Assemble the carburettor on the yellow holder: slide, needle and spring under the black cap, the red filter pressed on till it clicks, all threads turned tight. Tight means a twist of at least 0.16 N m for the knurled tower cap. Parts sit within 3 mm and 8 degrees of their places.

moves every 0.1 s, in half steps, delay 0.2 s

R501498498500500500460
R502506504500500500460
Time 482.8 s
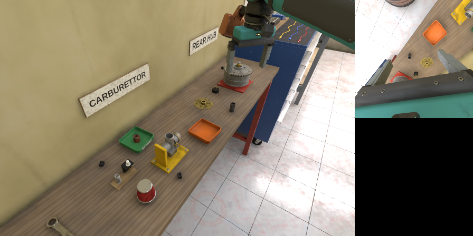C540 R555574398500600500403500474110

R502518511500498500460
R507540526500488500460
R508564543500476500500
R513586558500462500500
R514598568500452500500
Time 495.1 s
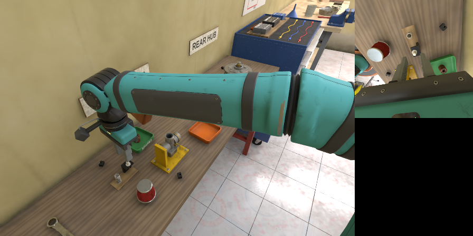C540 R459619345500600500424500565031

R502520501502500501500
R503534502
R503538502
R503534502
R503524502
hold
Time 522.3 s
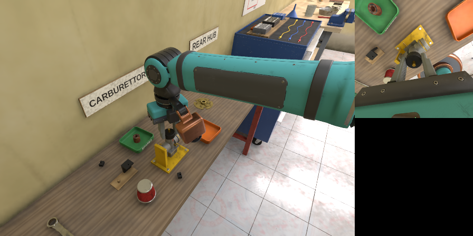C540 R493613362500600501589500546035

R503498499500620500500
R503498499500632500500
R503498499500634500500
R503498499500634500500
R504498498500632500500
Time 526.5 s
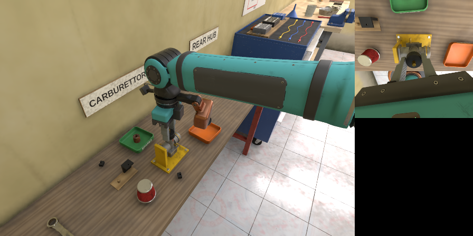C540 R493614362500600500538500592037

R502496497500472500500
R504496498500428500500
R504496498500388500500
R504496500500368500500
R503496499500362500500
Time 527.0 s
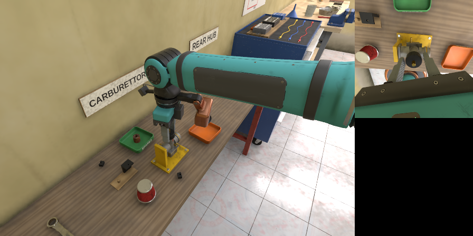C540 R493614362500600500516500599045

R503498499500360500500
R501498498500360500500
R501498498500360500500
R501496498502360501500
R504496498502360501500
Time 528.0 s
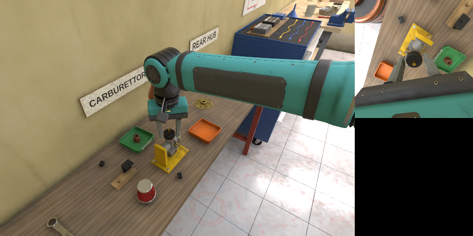C540 R493614362501600500406501466045

R503498499499360502500
R503498499500360500500
R503498499500360500500
R501498498500360500500
R501498498500360500500
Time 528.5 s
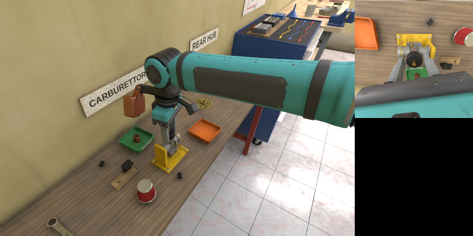C540 R493614362500600500482500402045

R501496498498360499500
R503496499498360499500
R503496499498384499500
R503498499500428500500
hold
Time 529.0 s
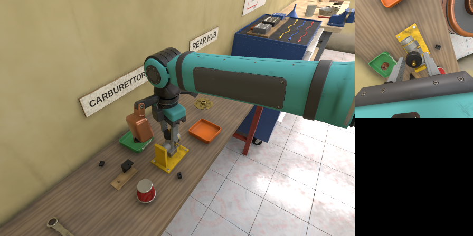C540 R493614362500600500576500435045

hold
R503498499500500500460
R503498499500502500460
R503498499500502500465
hold
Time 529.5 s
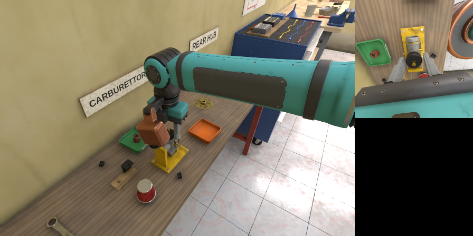C540 R493614362500600500588500453035

R503498499500524500500
R503498499500570500500
R503498499500612500500
R501498498502634501500
R501498498502638501500
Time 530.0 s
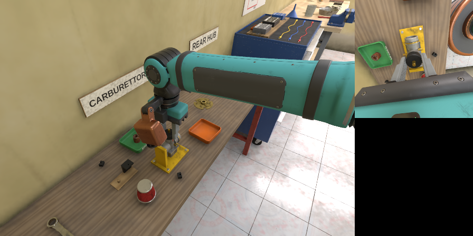C540 R493614362501600500575500434035

R501498498502640501500
R503498499502640501500
R503498499502640501500
R503498499502640501500
R502498501502642501500
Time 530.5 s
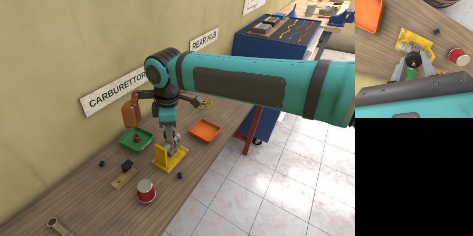C540 R493614362500600500482500402035

R502498501503642499500
R502498501503640499500
R502498501503640499500
R502498501501640498500
R503498502501640498500
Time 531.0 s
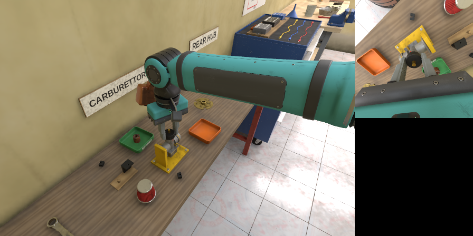C540 R493614362500600499406500467035

R503498502501640498500
R504498500501640498500
R504498500501640498500
R504498500501640498500
R504498500501642498500
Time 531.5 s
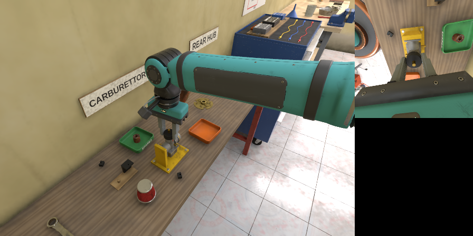C540 R493614362499600500424500565035

R504498500499642497500
R504498500499640497500
R504498500498614499500
R506498499500570500500
R506498499500530500500
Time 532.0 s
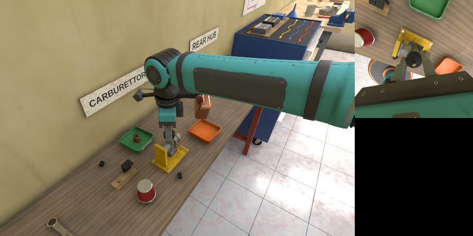C540 R493614362500600500518500598035

hold
hold
hold
R503498499500500500500
hold
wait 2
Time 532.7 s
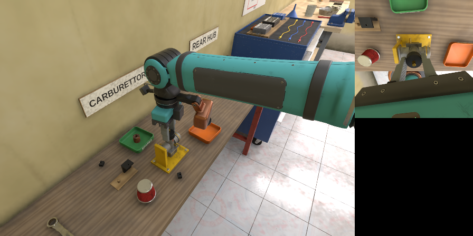C540 R493614362500600500539500592035

R503498499500500500500
hold
hold
hold
R503498499500500500510
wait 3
R502496497500490500500
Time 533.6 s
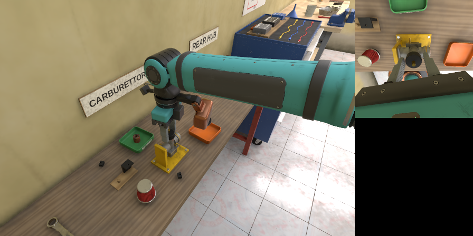C540 R493614362500600500539500592045

R504496498500454500500
R504496498500418500500
R504498500500386500500
R503498499500372500500
R503498499500364500500
R502496497500360500500
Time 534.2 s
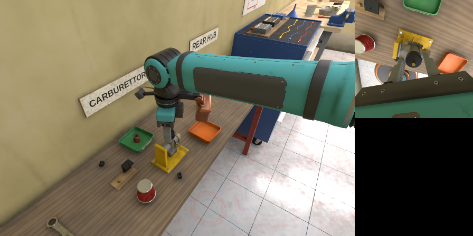C540 R493614362500600500492500600045

R504496498500360500500
R504498498500360500500
R503498499500360500500
R501498498500360500500
R501496498500360500500
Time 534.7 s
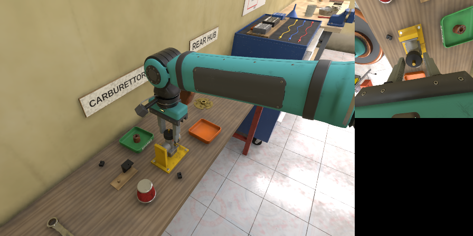C540 R493614362501600500410501544045

R503496499499360502500
R503496499499360502500
R503498499499360502500
R503498499500360500500
R503498499500360500500
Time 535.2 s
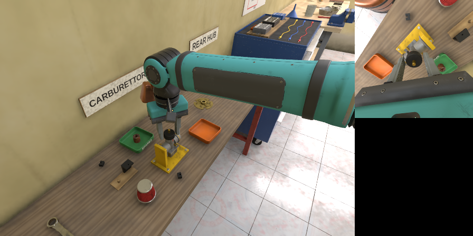C540 R493614362501600500417500444045

R503498499500360500500
R501498498499360502500
R502498497499360502500
R503496499500360500500
R503496499500360500500
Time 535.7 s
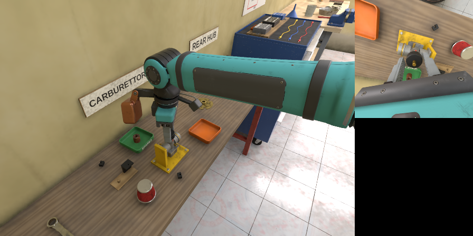C540 R493614362500600500507500400045

R503496499498360499500
R501498498498392499500
R501498498498438499500
hold
R503498499500496500460
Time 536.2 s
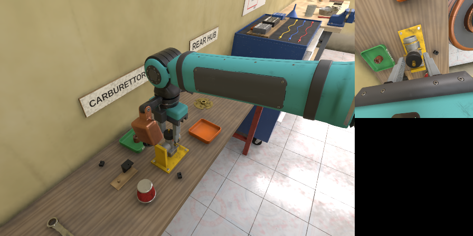C540 R493614362500600500586500449045

R503498499500500500460
R503498499500502500490
R503498499500502500490
R503498499502502501490
R503498499502534501500
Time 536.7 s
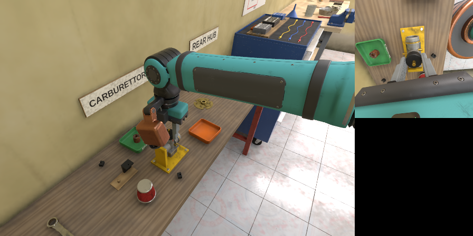C540 R493614362501600500588499452035

R503498499500578500500
R503498499502618501500
R503498499502634501500
R503498499502640501500
R503498499502640501500
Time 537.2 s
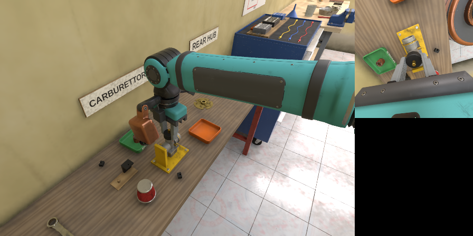C540 R493614362500600500557500418035

R503498499502640501500
R503498499503640499500
R503498499503640499500
R503498499501640498500
R503498499501640498500
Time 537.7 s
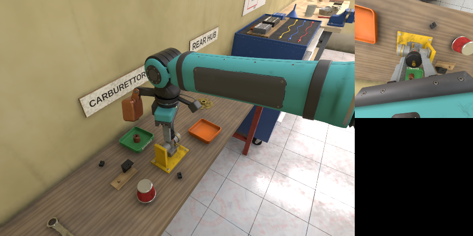C540 R493614362500600499458500409035

R503498499501642498500
R503498499503642499500
R503498499501640498500
R504498500501640498500
R504498500501640498500
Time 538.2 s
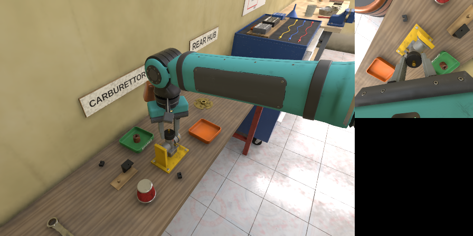C540 R493614362499600500400499492035

R504498500501640498500
R504498500501640498500
R504498500499640497500
R504498500499640497500
R504498500499640497500
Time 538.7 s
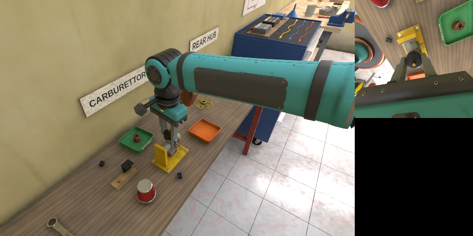C540 R493614362499600500443499582035

R504498500498638499500
R504498500498608499500
R504498500498562499500
hold
hold
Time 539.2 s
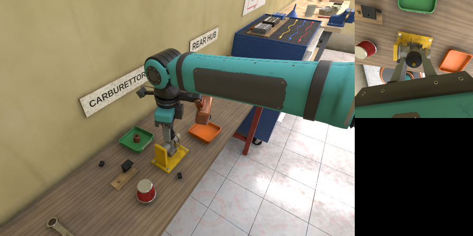C540 R493614362500600500534500594035

R506498499500500500500
hold
hold
R503498499500500500500
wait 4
R503498499500500500500
hold
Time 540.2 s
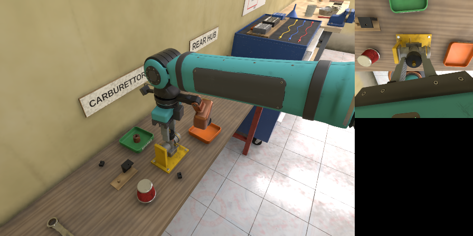C540 R493614362500600500539500592035

hold
hold
R503498499500500500500
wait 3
R503498499500500500510
R501498498500500500509
hold
hold
R504496498500490500500
R506496499500456500500
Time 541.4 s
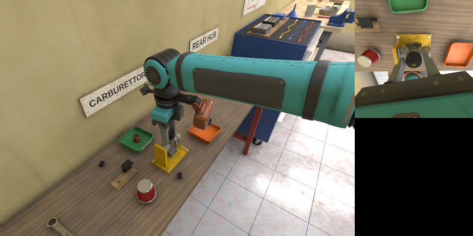C540 R492614362500600500539500592044

R506496499500420500500
R504498500500390500500
R503498499500378500500
R503498499500372500500
R501498498500370500500
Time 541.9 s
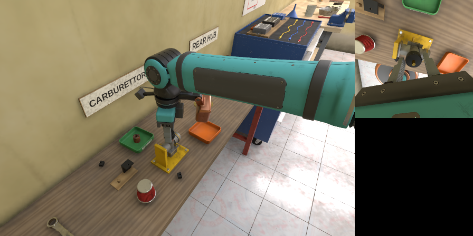C540 R493614362500600500494500600044

R501496498500370500500
R501496498500370500500
R504496498500370500500
R504498498499368502500
R504498498499368502500
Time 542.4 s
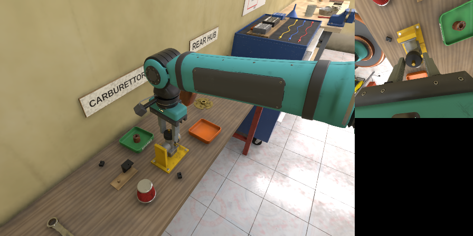C540 R493614362501600500414501551044

R503498499499370502500
R503498499500370500500
R501498498500370500500
R501498498500370500500
R501496498499370502500
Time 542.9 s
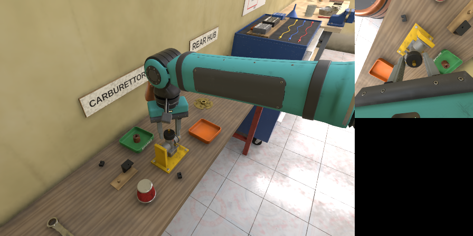C540 R493614362501600500410501457044

R503496499499370502500
R503496499499370502500
R503498499500370500500
R503498499500370500500
R503498499500368500500
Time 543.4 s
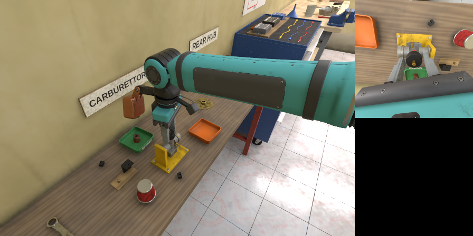C540 R493614362500600500484500401044

R503498499500372500500
R503498499500404500500
R501498498500448500500
hold
R501496498498498499460
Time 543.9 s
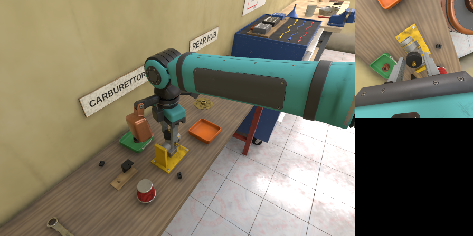C540 R493614362500600501566500425044

R503496499500500500460
R503496499500500500464
hold
hold
hold
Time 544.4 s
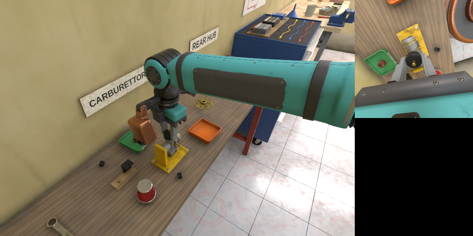C540 R493614362500600500569500427035

R503496499500544500500
R503496499500586500500
R503496499500622500500
R503496499500624500500
R503496499500602500500
R503496499502574501500
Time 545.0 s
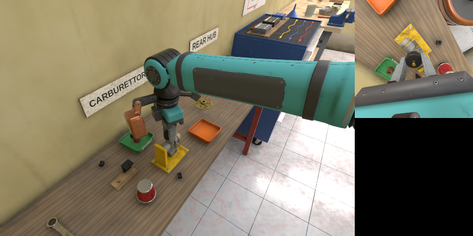C540 R493614362501600500527500404035

R503496499502554501500
R503496499500546500500
R503496499500544500500
R503496499500544500500
R503496499502544501500
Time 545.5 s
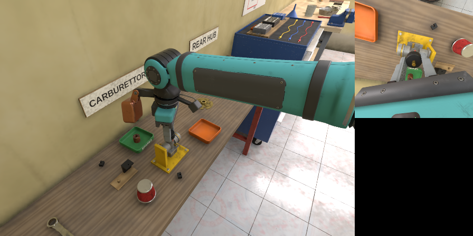C540 R493614362500600500475500403035

R503496499502544501500
R503496499502542501500
R503496499500542500500
R503496499500544500500
R503496499500548500500
